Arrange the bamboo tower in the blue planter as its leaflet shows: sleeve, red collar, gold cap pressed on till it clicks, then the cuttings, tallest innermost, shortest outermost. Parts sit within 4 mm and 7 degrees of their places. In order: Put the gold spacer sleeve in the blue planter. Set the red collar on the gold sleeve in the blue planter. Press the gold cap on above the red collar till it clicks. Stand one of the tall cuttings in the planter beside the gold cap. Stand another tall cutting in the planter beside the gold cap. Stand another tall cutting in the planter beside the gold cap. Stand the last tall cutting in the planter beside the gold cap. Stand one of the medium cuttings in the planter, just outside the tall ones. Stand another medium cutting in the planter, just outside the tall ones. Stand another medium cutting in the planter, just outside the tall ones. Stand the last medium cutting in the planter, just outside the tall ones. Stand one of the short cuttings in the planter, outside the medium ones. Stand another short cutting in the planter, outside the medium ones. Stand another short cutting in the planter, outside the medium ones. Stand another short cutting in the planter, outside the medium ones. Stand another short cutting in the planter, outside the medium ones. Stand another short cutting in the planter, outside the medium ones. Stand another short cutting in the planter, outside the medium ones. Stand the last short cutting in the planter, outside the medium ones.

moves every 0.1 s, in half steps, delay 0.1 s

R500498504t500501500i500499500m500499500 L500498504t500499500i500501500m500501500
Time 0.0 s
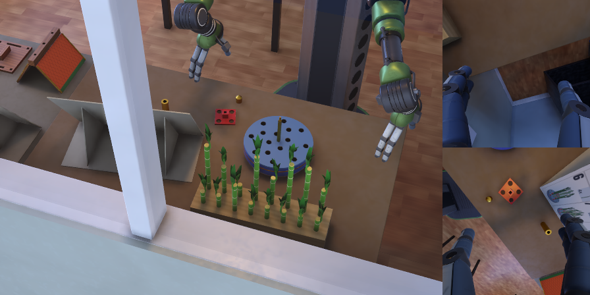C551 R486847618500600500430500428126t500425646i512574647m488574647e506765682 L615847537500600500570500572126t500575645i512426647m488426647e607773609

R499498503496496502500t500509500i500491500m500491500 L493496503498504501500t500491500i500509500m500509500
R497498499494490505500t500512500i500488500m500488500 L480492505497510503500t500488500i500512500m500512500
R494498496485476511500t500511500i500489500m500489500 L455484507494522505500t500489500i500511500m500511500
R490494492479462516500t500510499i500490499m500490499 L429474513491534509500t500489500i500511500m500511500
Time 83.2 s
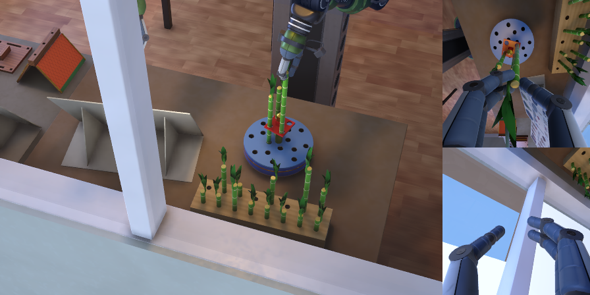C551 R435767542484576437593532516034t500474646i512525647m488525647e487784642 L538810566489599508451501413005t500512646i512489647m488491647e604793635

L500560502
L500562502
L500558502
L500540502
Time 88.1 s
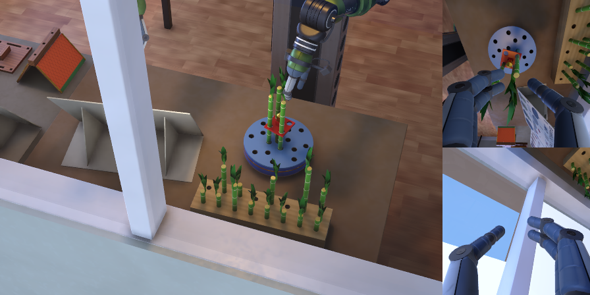C551 R435767542484576437593532516034t500474646i512525647m488525647e487784642 L544823563490599508453503412034t500526646i512474646m488475647e608793640

L528498440500472494500
L529482410498462496500
L530468385496454498500
L530458371494448500500
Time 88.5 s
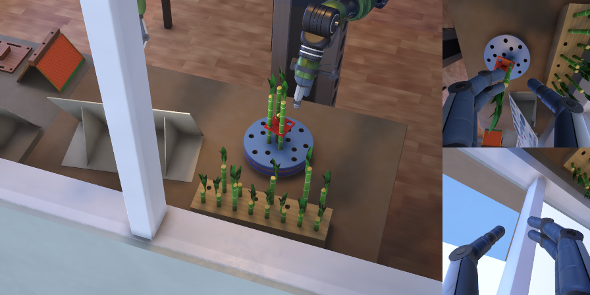C551 R435767542484576437593532516034t500474646i512525647m488525647e487784642 L548823554493599507468504406034t500526646i512475646m488475647e604793635

L532458365494446502500
L536464365494446506500
L536470369495446508500
L533478383495452508500
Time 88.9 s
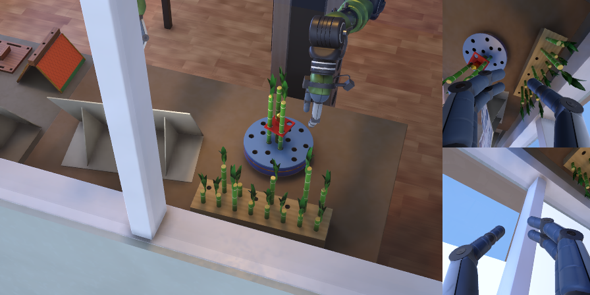C551 R435767542484576437593532516034t500474646i512525647m488525647e487784642 L553817531490599502498502400034t500526646i512475646m488475647e596791619

L525482402497460508500
L517488429496472506500
L511490453496482504500
hold
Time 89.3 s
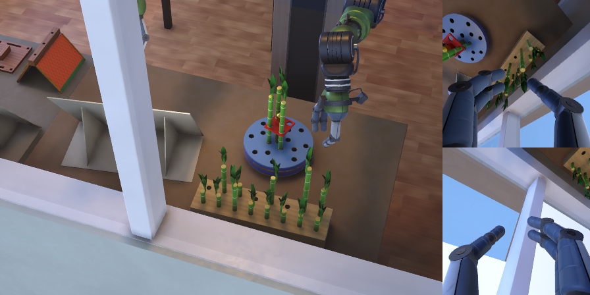C551 R435767542484576437593532516034t500474646i512525647m488525647e487784642 L558814512484599497524501403034t500526646i512475646m488475647e593788606

hold
L500498502
hold
hold
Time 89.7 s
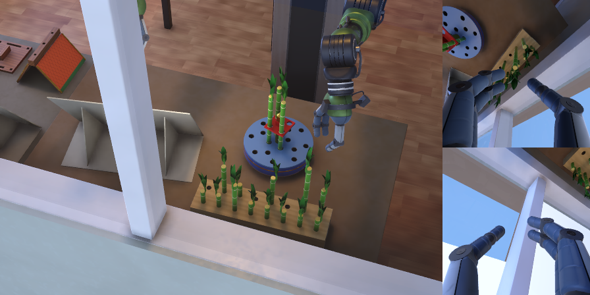C551 R435767542484576437593532516034t500474646i512525647m488525647e487784642 L559813509484599496527500404034t500526646i512475646m488475647e592787605

L502524502500500502500
L500550502
L498576502
L490584499498500500500t500498500i500503500m500502500
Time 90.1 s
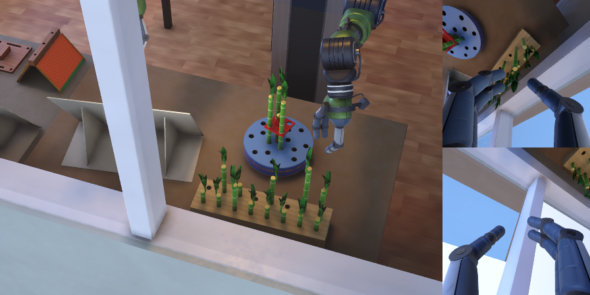C551 R435767542484576437593532516034t500474646i512525647m488525647e487784642 L559816509483598496527501404034t500526646i512475646m488475647e593787606

L482584497i500501500
L474578496t500496500i500502500m500503500
L469566494t500495500i500504500m500504500
L469554492t500495500m500505500
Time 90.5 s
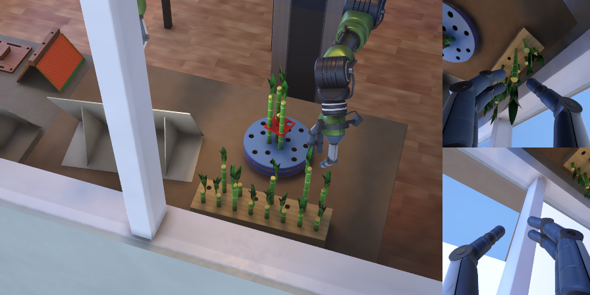C551 R435767542484576437593532516034t500474646i512525647m488525647e487784642 L556831508483598495527500404030t500524646i512476646m488477647e593788607

L475540494t500495500i500504500m500505500
L482526497i500504500m500504500
L492514501t500499500i500501500m500501500
Lt500498499i500501500m500502499
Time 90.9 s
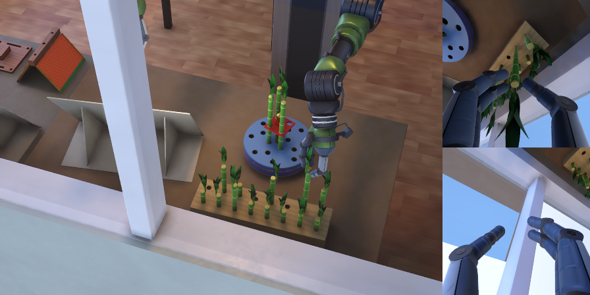C551 R435767542484576437593532516034t500474646i512525647m488525647e487784642 L551839507483598495527500404019t500518646i512481646m488482647e591787606

Lt500499500i500502500m500501500
Lt500498500i500501500
Lt500498500i500502500m500502500
Lt500495500i500504500m500505500
hold
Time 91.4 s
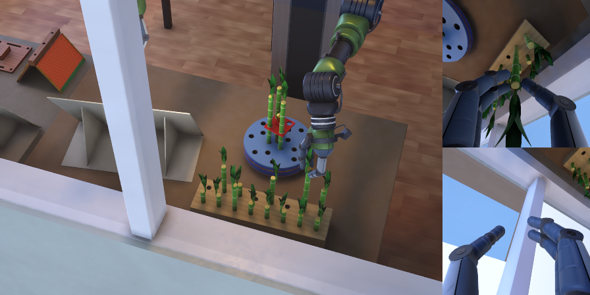C551 R435767542484576437593532516034t500474646i512525647m488525647e487784642 L551840507483598495527500404015t500516645i512483646m488484646e591787606

Lt500495500i500504500m500504500
Lt500495500i500504500m500505500
Lt500495500i500504500m500505500
L500498502t500501500i500505500m500501500
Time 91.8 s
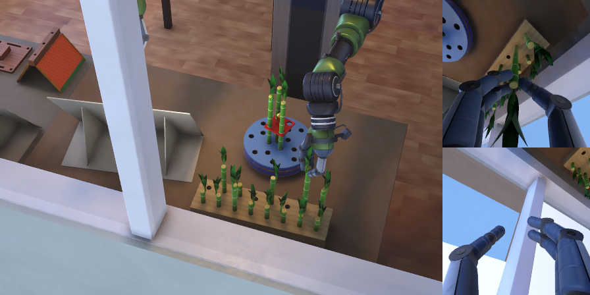C551 R435767542484576437593532516034t500474646i512525647m488525647e487784642 L551840507483598495527500404006t500511646i512487646m488488647e591787606

Lt500498499i500501499m500501499
hold
Li500499499
hold
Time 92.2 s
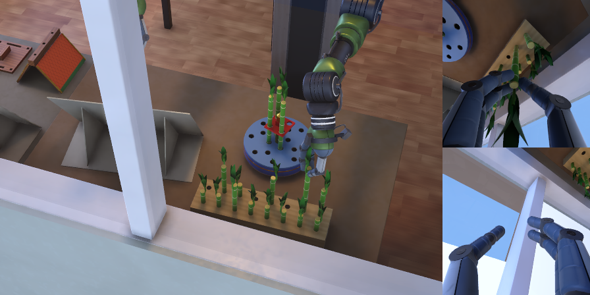C551 R435767542484576437593532516034t500474646i512525647m488525647e487784642 L551840507483598495527500404005t500511646i512488646m488489647e591787606

hold
L502492500
L502486500
L502468500
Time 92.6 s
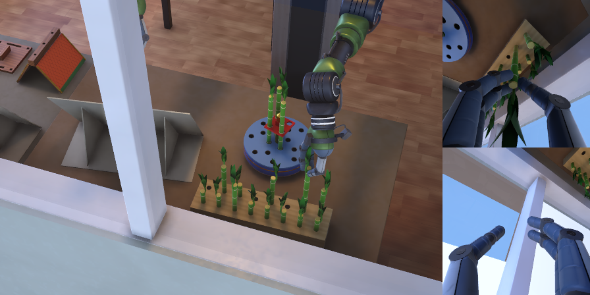C551 R435767542484576437593532516034t500474646i512525647m488525647e487784642 L551840507483598495527500404005t500510646i512487646m488489647e591787606

L502450500
L500430500
L500422502
L500428504
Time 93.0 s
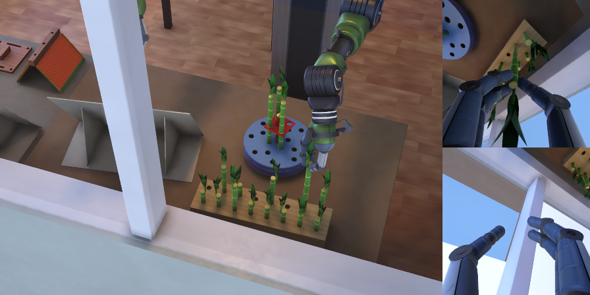C551 R435767542484576437593532516034t500474646i512525647m488525647e487784642 L551833506483598495527500404005t500510646i512487646m488489647e591787605

L500442504
L500466502
hold
L502494502
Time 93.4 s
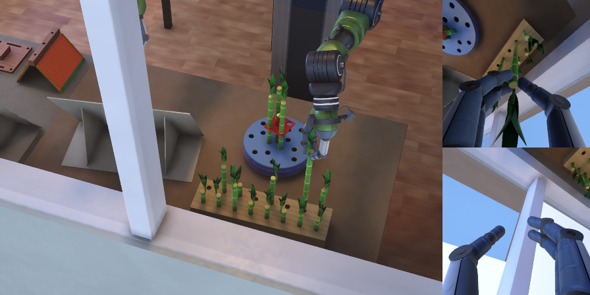C551 R435767542484576437593532516034t500474646i512525647m488525647e487784642 L551822506483598495527500404005t500510646i512487646m488489647e590786604

L502498502
hold
hold
L501496510
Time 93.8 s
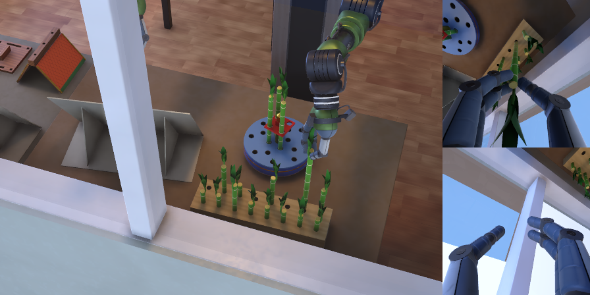C551 R435767542484576437593532516034t500474646i512525647m488525647e487784642 L551822506483598495527500404005t500510646i512487646m488489647e590786603

L499494520
L497490538
L494486557500502500500
L492482581500506500500
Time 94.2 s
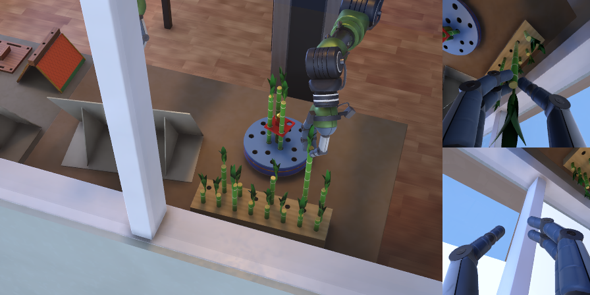C551 R435767542484576437593532516034t500474646i512525647m488525647e487784642 L551821509483598495527500404005t500510646i512487646m488489647e591787605

L491478601502508500500
L493472615502512500500
L493470625502514500500
L496466629502516500500
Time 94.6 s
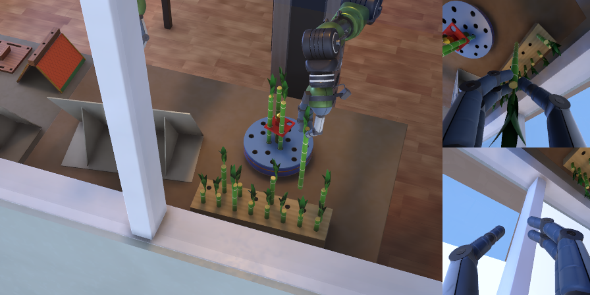C551 R435767542484576437593532516034t500474646i512525647m488525647e487784642 L549818524483598496523500403005t500510646i512487646m488489647e594790616

L498466631502516500500
L502464628502516502500
L506464628502518502500
L509464620502518500500
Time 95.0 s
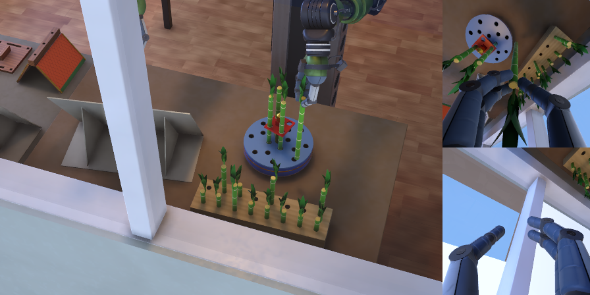C551 R435767542484576437593532516034t500474646i512525647m488525647e487784642 L548812546483598497514500401005t500510646i512487646m488489647e601793630

L506468612502520500500
L499472594502520500500
L490480577502520500500
L482488553500516500500
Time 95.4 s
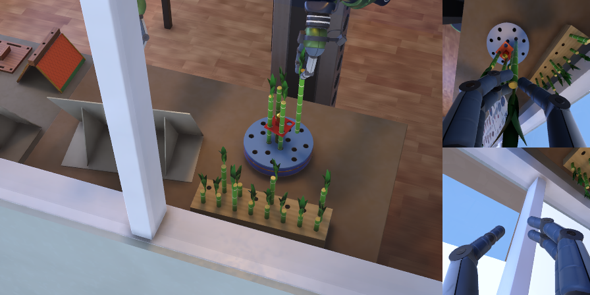C551 R435767542484576437593532516034t500474646i512525647m488525647e487784642 L549807566483598500503500400005t500510646i512487646m488489647e609793640

L479496538502514500500
L482498521
L487500513502506502500
L492500507500504502500
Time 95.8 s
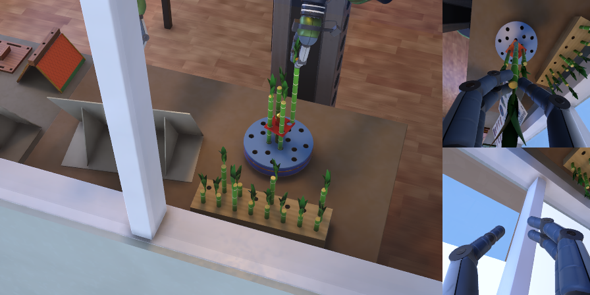C551 R435767542484576437593532516034t500474646i512525647m488525647e487784642 L546805573483599502494501400005t500510646i512487646m488489647e611792642

L496502504
hold
L500502502
L500502502
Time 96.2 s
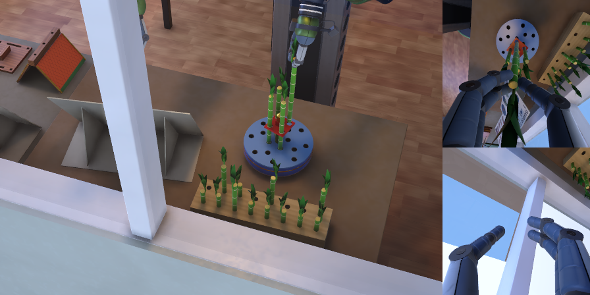C551 R435767542484576437593532516034t500474646i512525647m488525647e487784642 L545806574482598502493501400005t500510646i512487646m488489647e612792642

L500502502
hold
hold
hold
